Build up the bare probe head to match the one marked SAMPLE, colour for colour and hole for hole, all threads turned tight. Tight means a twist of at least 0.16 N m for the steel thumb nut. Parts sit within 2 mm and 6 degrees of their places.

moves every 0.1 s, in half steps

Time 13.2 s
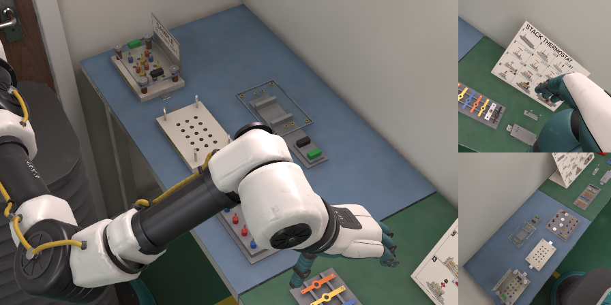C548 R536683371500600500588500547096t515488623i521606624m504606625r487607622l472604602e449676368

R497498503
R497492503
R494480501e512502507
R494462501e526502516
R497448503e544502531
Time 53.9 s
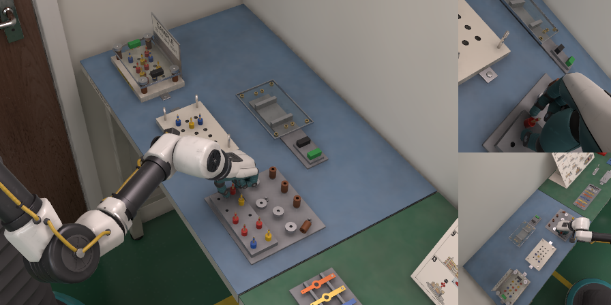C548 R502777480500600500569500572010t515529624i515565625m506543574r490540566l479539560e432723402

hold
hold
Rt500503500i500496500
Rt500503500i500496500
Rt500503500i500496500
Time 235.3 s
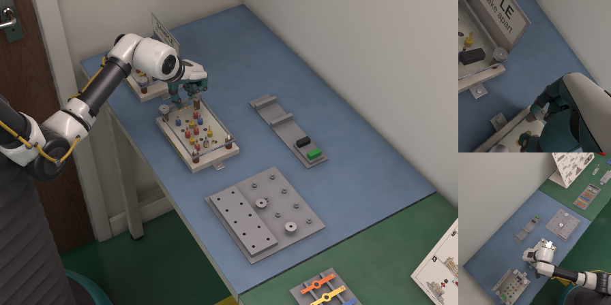C548 R473770545500600500555500583019t515523624i516570626m507544575r490540566l479539560e407734467

R519498502
R519496495i497508500
R520496491
R518498490i497501499
R514498489i498495499
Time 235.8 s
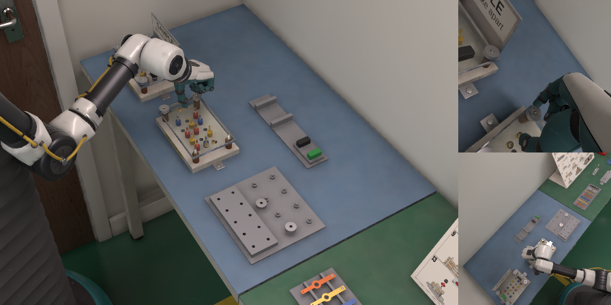C548 R477770545500600500555500583024t515523624i514581626m506544575r490540566l479539560e410734467

R507496488i499492499
R504496489i500491499
R500496492i501489499
Ri501488499
Ri501486499
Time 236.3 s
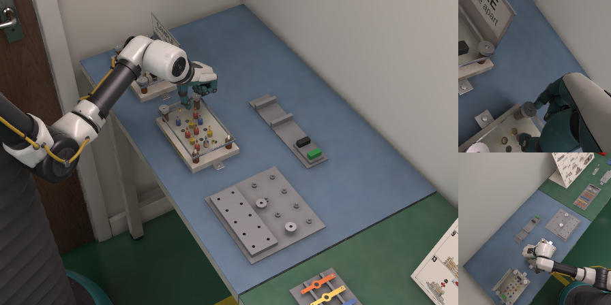C548 R478770543500600500556500583023t515523624i513578626m506544574r490540566l479539560e412734465

Ri502485498
Ri502484498
Ri502483497
R494498493i503483497
R493498489i503482497
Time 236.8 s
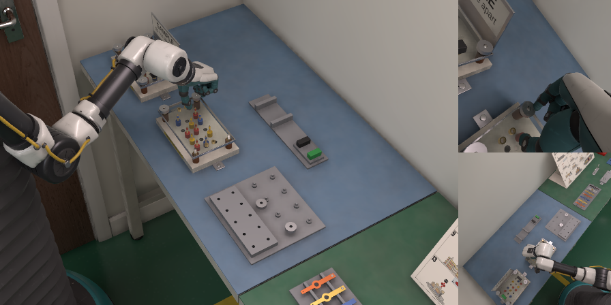C548 R479770543501600500556500583022t515523624i514575626m507544574r490540566l479539560e412734465

R492496485i503481497
R489496486
R485496489i503484496
R486498491i502494498
R490498492i499506501
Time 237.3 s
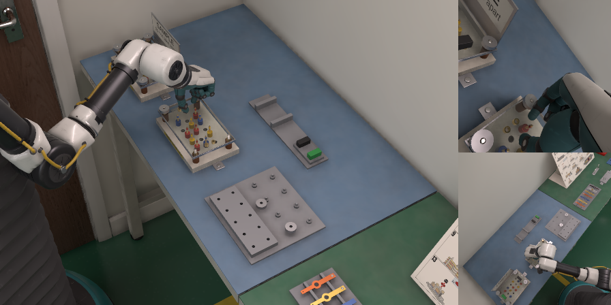C548 R477770540500600500556500583012t515523624i517557622m507544574r490540566l479539560e411735463

R491498496i498512503
R489496498i498512503
R486498501
R484496504i500505501
R483496508
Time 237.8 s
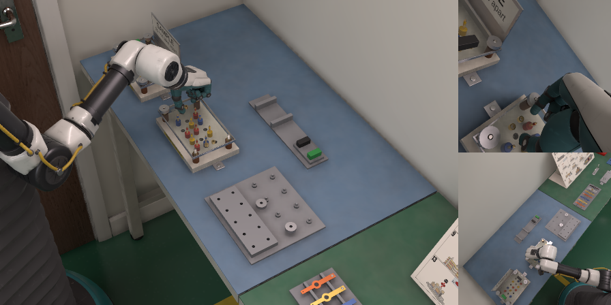C548 R475770540500600500556500583018t515523624i515567625m507544575r490540566l479539560e409735462

R486496511i500505501
R489496513
R491498512i499505501
R491498514i499506500
R495498515
